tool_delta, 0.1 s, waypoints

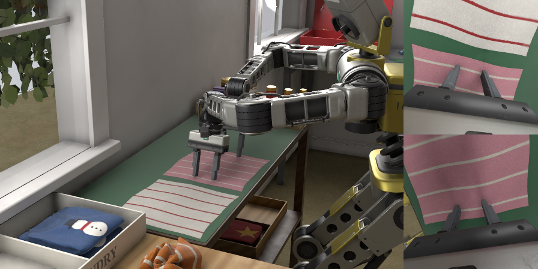R 98 662 1662, -10 97 -21, -90 0 43, 48. L 14 663 1489, -11 97 -22, -90 0 43, 49. Base. Camera 678, 0 34 94, 100 -1 0

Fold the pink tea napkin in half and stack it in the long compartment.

R499500504500500500500 L499500504500500500497 B500500500
